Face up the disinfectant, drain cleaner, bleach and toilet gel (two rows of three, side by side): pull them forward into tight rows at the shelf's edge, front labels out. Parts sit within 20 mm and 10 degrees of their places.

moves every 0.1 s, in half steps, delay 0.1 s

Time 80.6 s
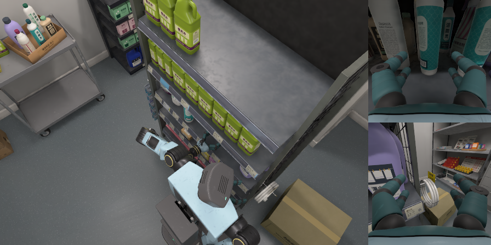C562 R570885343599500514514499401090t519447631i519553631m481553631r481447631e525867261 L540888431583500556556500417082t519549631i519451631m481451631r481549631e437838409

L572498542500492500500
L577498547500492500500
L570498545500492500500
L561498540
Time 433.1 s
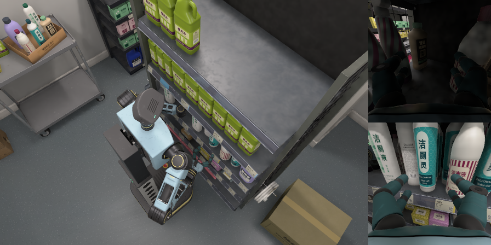C562 R522890405558500582582500442080t518452631i519548631m481548631r481452631e459843308 L506878527537499593593500463093t519555631i519445631m481445631r481555631e409870488

L520498537
hold
hold
hold
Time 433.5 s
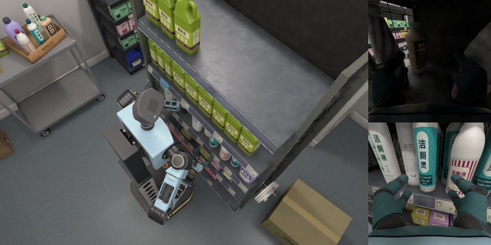C562 R522890405558500582582500442080t518452631i519548631m481548631r481452631e459843308 L509878533534500594594500466093t519555631i519445631m481445631r481555631e415870489

hold
R498500500
hold
L498500498
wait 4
Le496514472
L500498498e494530442
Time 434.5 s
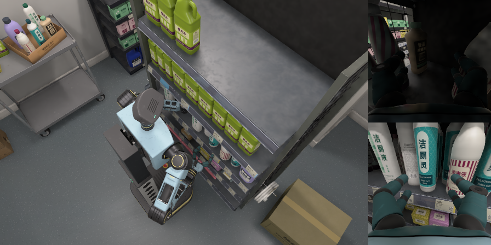C562 R522890405558500582582500442080t518452631i519548631m481548631r481452631e459843308 L509878533534500594594500466093t519555631i519445631m481445631r481555631e415870490

Le495540415
L498498498e498542402
Le505538395
Le507526413
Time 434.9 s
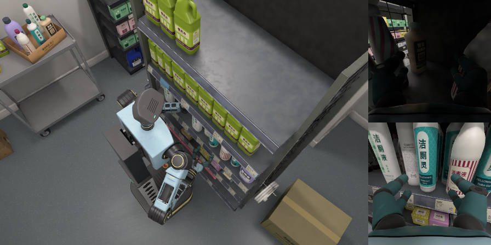C562 R522890405558500582582500442080t518452631i519548631m481548631r481452631e459843308 L509878533534500594594500466093t519555631i519445631m481445631r481555631e414875479

hold
hold
hold
hold
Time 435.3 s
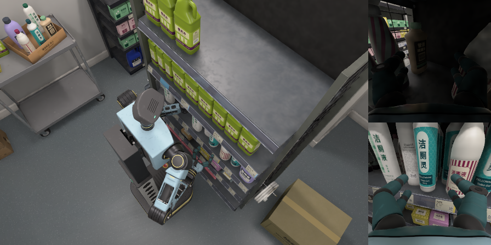C562 R522890405558500582582500442080t518452631i519548631m481548631r481452631e459843308 L509878533534500594594500466093t519555631i519445631m481445631r481555631e415878468

hold
L504500522
L511500543500498500500
L515500564
L517498572500496500500
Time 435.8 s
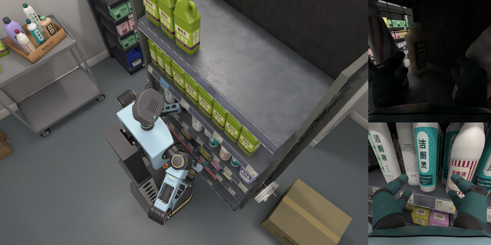C562 R522890405558500582582500442080t518452631i519548631m481548631r481452631e459843308 L509878536534500594594500466093t519555631i519445631m481445631r481555631e416878469

L517498574500494500500
L517498572500492500500
L514498567500490500500
L510500559498486500500
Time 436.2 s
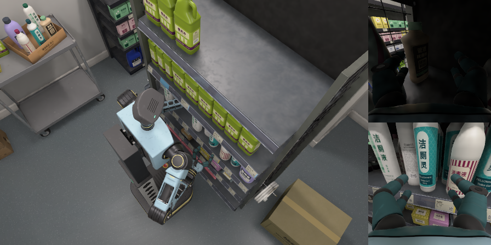C562 R522890405558500582582500442080t518452631i519548631m481548631r481452631e459843308 L512878548531499595595500469093t519555631i519445631m481445631r481555631e422876474

L505500546498484500500
L501500535498484500500
L499500525500484500500
L498498519500484500500
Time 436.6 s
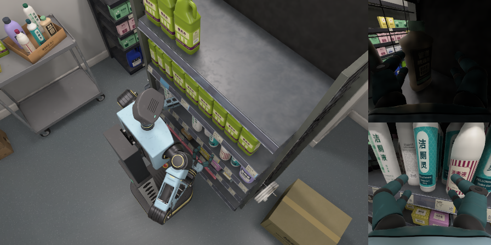C562 R522890405558500582582500442080t518452631i519548631m481548631r481452631e459843308 L514878556523500597597500477093t519555631i519445631m481445631r481555631e429874476

L497498515500484500500
L498498511500484500500
L496498511500486500500
L496498511500486500500
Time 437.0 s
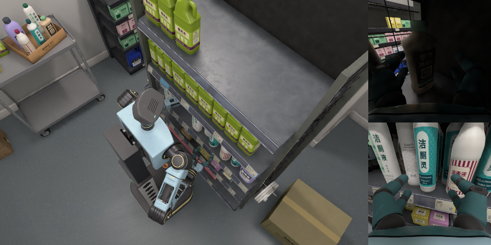C562 R522890405558500582582500442080t518452631i519548631m481548631r481452631e459843308 L513878559514500599599500486093t519555631i519445631m481445631r481555631e435872477

L494498511500486498500
L496498511500486498500
L494498511500486500500
L495498513500486500500
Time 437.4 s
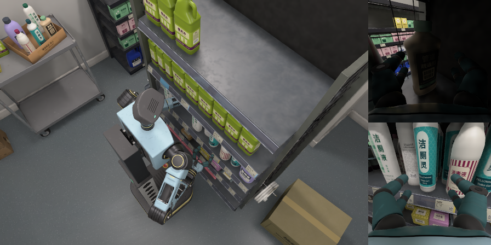C562 R522890405558500582582500442080t518452631i519548631m481548631r481452631e459843308 L513878561506499600600500494093t519555631i519445631m481445631r481555631e439870477

L493500518498486500500
L492500522498486500500
L493498526500486500500
L492498530500488500500
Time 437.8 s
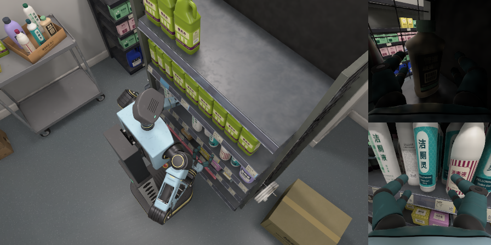C562 R522890405558500582582500442080t518452631i519548631m481548631r481452631e459843308 L512878564499500600600500501093t519555631i519445631m481445631r481555631e443867478

L493498534
L491498537
L491498537
L493498536500498498500
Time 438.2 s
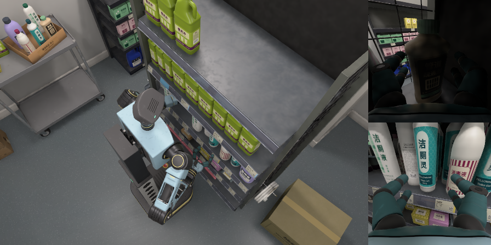C562 R522890405558500582582500442080t518452631i519548631m481548631r481452631e459843308 L511878569493499600600500507093t519555631i519445631m481445631r481555631e447864481

L495500526
L497498515
hold
Lt500494500i500505500m500505500r500495500
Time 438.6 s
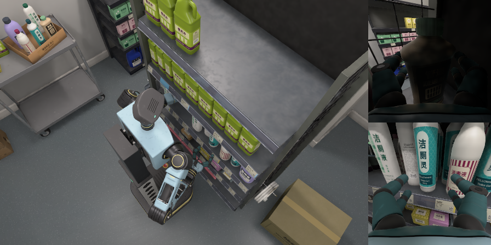C562 R522890405558500582582500442080t518452631i519548631m481548631r481452631e459843308 L510878574492500600600500508093t519555631i519445631m481445631r481555631e449861483

Lt500488500i500511500m500511500r500489500
Lt500488500i500511500r500489500
Lt500501500i500499500m500505500r500489500
Lt500494501i500507501m500507501r500494501
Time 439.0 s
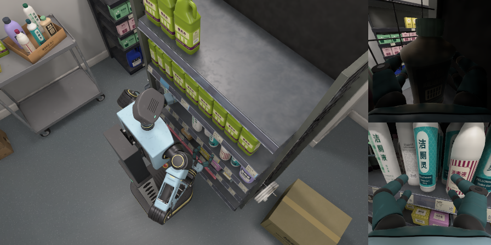C562 R522890405558500582582500442080t518452631i519548631m481548631r481452631e459843308 L510878574493500600600500507082t519549631i519450631m481450631r481549631e449861483

Lt500484500i500524500m500523500r500479500
Lt500473498i500539495m500538496r500465496
Lt500472497i500541494m500540494r500461494
hold
L498492498i500539494
L498484498500500500500m500538495
hold
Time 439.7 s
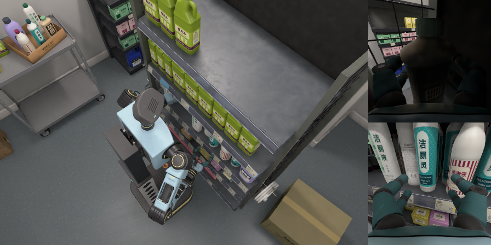C562 R522890405558500582582500442080t518452631i519548631m481548631r481452631e459843308 L510878574493500600600500507079t519548631i519452631m481453631r481547631e448862483

hold
hold
hold
L500492498
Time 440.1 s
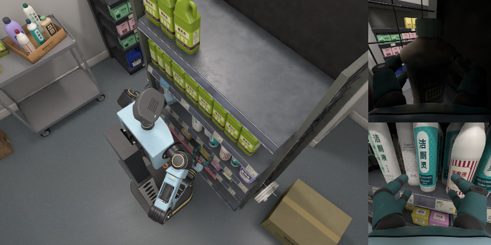C562 R522890405558500582582500442080t518452631i519548631m481548631r481452631e459843308 L510876574493500600600500507079t519548631i519453631m481453631r481547631e448862483

hold
hold
L502496491500506500500
L507496484500510500500
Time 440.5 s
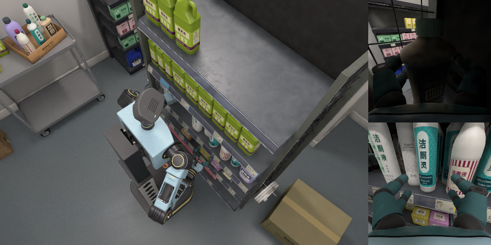C562 R522890405558500582582500442080t518452631i519548631m481548631r481452631e459843308 L510876574493500600600500507079t519548631i519453631m481453631r481547631e448862483

L510496480500514500500
L512496477500514500500
L511496475500516500500e475518497
L509496474500516500500
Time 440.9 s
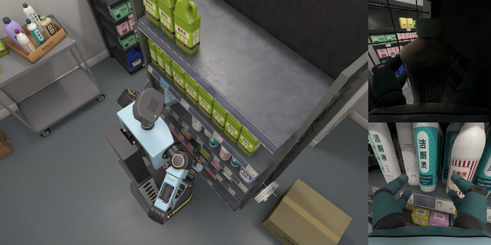C562 R522890405558500582582500442080t518452631i519548631m481548631r481452631e459843308 L512876571500500600600500500079t519548631i519453631m481453631r481547631e445865482

L508496472500516500500
L506498472500516500500
L504496469502516500500
L501496465502516500500
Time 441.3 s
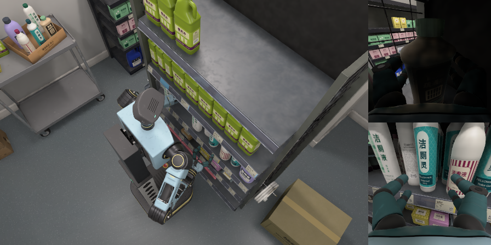C562 R522890405558500582582500442080t518452631i519548631m481548631r481452631e459843308 L514876567509500600600500491079t519548631i519453631m481453631r481547631e441868481

L498496460500516500500
L495496456500516500500
L492496453500516500500
L488496449502516500500
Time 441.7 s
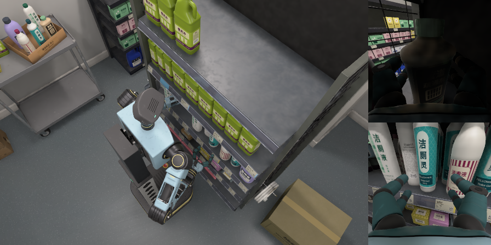C562 R522890405558500582582500442080t518452631i519548631m481548631r481452631e459843308 L514876561518500598598500482079t519548631i519453631m481453631r481547631e434871478

L485496446502516500500
L480496443500516500500
L475496438500516500500
L470496433500514500500e437516480
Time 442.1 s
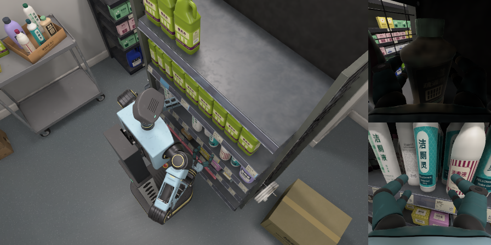C562 R522890405558500582582500442080t518452631i519548631m481548631r481452631e459843308 L512876552527500596596500473079t519548631i519453631m481453631r481547631e426875475

L467496427502514500500
L464498424502514500500
L461498418500514500500
L456498415500512500500
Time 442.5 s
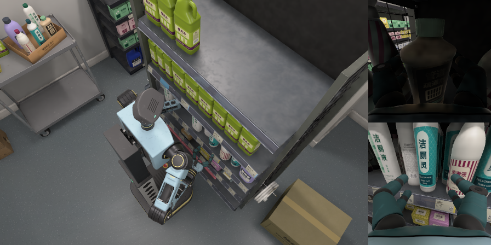C562 R522890405558500582582500442080t518452631i519548631m481548631r481452631e459843308 L507876541535500594594500465079t519548631i519453631m481453631r481547631e415877471

L453496412500512500500
L449496410502512498500
L446496407502512498500
L443498403502514500500e415486475
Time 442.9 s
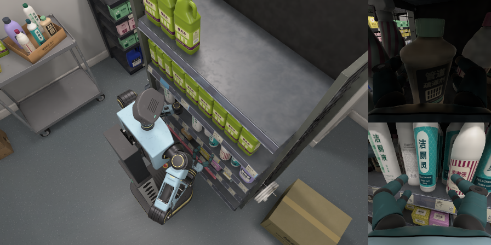C562 R522890405558500582582500442080t518452631i519548631m481548631r481452631e459843308 L500876526542500591591500458079t519548631i519453631m481453631r481547631e403878465

L439498400500514500500e412478477
L434498399500516500500
L428498400500516500500
L425498403502516500500
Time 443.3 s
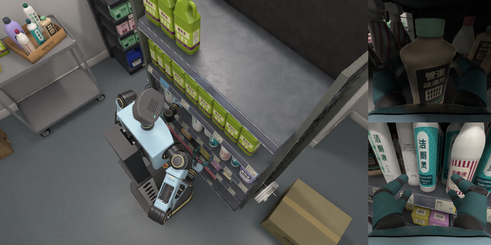C562 R522890405558500582582500442080t518452631i519548631m481548631r481452631e459843308 L491876510549501587587500451079t519548631i519453631m481453631r481547631e389875461

L419498404502518500500
L416498409502518500500
L410498412500518500500
L407500417500516498500
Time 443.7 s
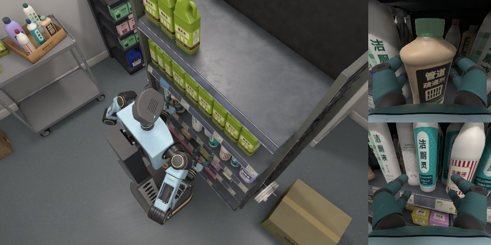C562 R521890405558500582582500442080t518452631i519548631m481548631r481452631e459843308 L478876495558500581581500442079t519548631i519453631m481453631r481547631e373867460

L409500425500516498500e427422531
L414498432500514500500e440426537
L427498446502512500500e456436536
L444498458502510500500
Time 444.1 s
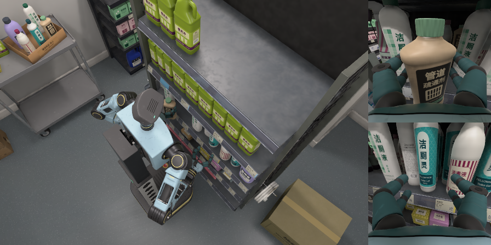C562 R521890405558500582582500442080t518452631i519548631m481548631r481452631e459843308 L464876483566501576576500434079t519548631i519453631m481453631r481547631e360854464

L464500475
hold
hold
hold
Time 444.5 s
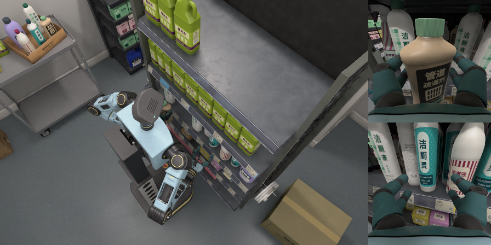C562 R521890405558500582582500442080t518452631i519548631m481548631r481452631e459843308 L458876479568500573573500432079t519548631i519453631m481453631r481547631e356848468

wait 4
L502498500
hold
hold
R502496500 L502494500
R502486500e500486500 L500484500e500486500
R500474500e500474500 L500474500e500474500
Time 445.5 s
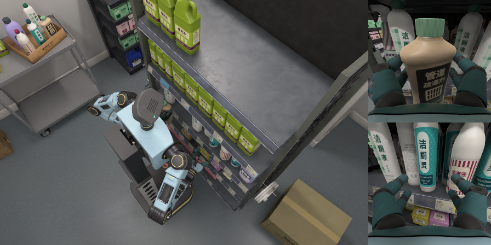C562 R521890405558500582582500442080t518452631i519548631m481548631r481452631e459843308 L458876478568500573573500432079t519548631i519453631m481453631r481547631e356848467

R500472500e500472500 L500472500e500470500
hold
L502490500
hold
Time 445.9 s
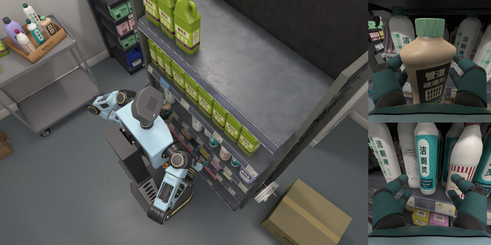C562 R521886405558500582582500442080t518452631i519548631m481548631r481452631e459839308 L458872479568500573573500432079t519548631i519453631m481453631r481547631e356844467

hold
hold
R487500517500498500500 L502498502500494500500
R474502534500494500500t500495500i500505500m500505500r500495500 L505498503500490500500
R460508551500490500500 L509498504500482500500
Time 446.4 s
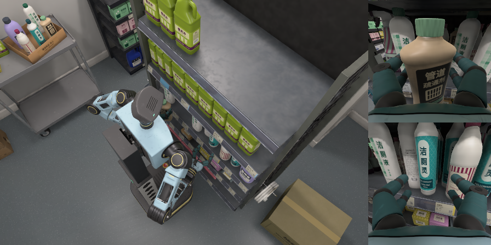C562 R521886405558500582582500442080t518452631i519548631m481548631r481452631e459839308 L458872479568500574574500432079t519548631i519453631m481453631r481547631e356844467

R455512558498488498500 L511498504500474500500
R456512556498488500500 L511502504500466500500
R465506546 L509510502500462500500
R475502530500494500500 L506518499500458500500
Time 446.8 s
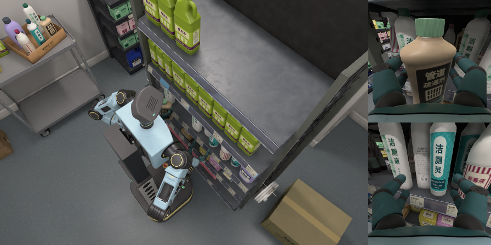C562 R514887414554500584584500446089t518447631i519552631m481553631r481448631e458843311 L459872480558500582582500442079t519548631i519453631m481453631r481547631e359850458

L503526495498456500500
L498526490498456500500
L495522487498458500500
L491512488498462500500
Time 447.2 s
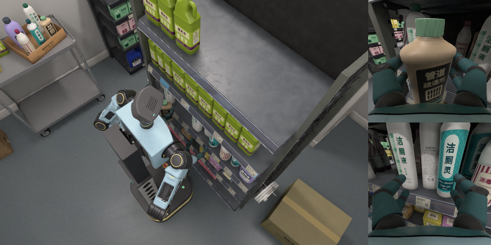C562 R511888417552500586586500448089t518447631i519553631m481553631r481447631e458845312 L459876479536500593593500464079t519548631i519453631m481453631r481547631e367858445

L491506488498468500500
L490500490500474500500
L492500491500480500500
L495498495500486500500
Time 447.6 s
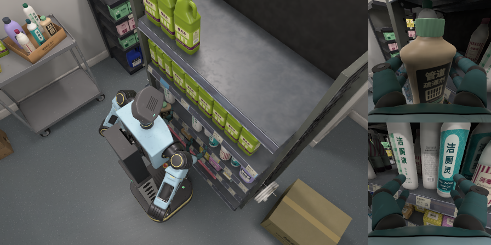C562 R511888417552500586586500448089t518447631i519553631m481553631r481447631e458845312 L457878478518500598598500482079t519548631i519453631m481453631r481547631e374861436

L497498496
hold
hold
hold
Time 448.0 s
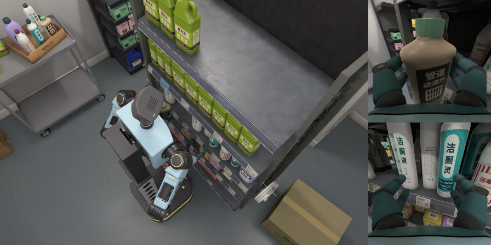C562 R511888417552500586586500448089t518447631i519553631m481553631r481447631e458845312 L456878477512500599599500488079t519548631i519453631m481453631r481547631e376862433

B500502500
B500509500
B500519500
B500529500
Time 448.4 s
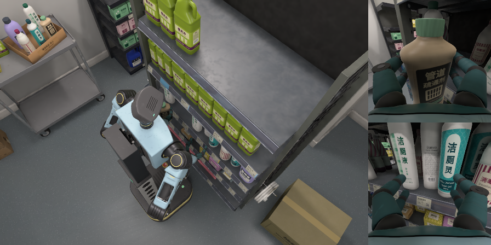C562 R510888419551500586586500449089t518447631i519553631m481553631r481447631e457845313 L455878478512500599599500488079t519548631i519453631m481453631r481547631e375862434

B500538500
B499547500
B499554500
B499559500
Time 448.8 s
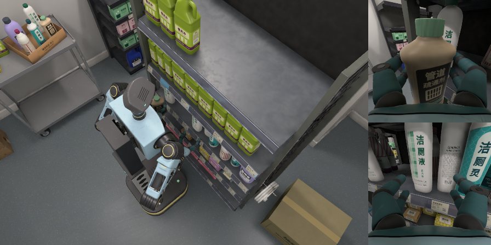C562 R499888433551500586586500449089t518447631i519553631m481553631r481447631e447845325 L444878492512500599599500488079t519548631i519453631m481453631r481547631e365861446

R498500502 B500563500
B500567500
B499569500
B499569500
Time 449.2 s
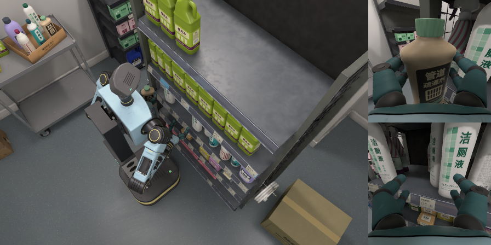C562 R481888454551500586586500449089t518447631i519553631m481553631r481447631e430845346 L426878513512500599599500488079t519548631i519453631m481453631r481547631e348862467

B499567500
B499564500
B499560500
B500554500
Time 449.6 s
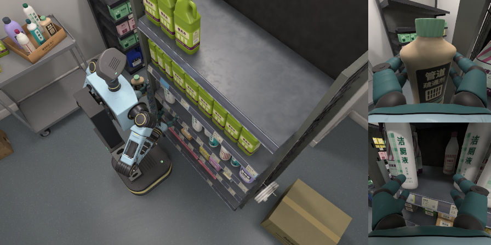C562 R463888476552500586586499448089t518447631i519553631m481553631r481447631e412845368 L408878535512500599599500488079t519548631i519453631m481453631r481547631e330862489

B500546500
B500538500
B500530500
B500520500
